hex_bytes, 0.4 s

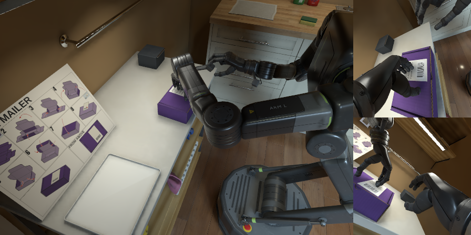R 176 582 900, -75 60 28, -58 -80 16, 45, tips 15 17 124, 24 77 125, 7 77 125, -10 40 66, -21 40 59. L 49 638 799, 6 100 -4, 6 -5 -100, 58, tips 15 -10 124, 21 -83 125, 4 -83 125, -12 -84 122, -27 -86 109. Base. Camera 1539, 1 70 71, 100 -2 0

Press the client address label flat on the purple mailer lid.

8088038078008008008A58008008008008008008008008008008008008008008008A086A7618008008006318008008008008008007FB80F805800800800800800800800800800
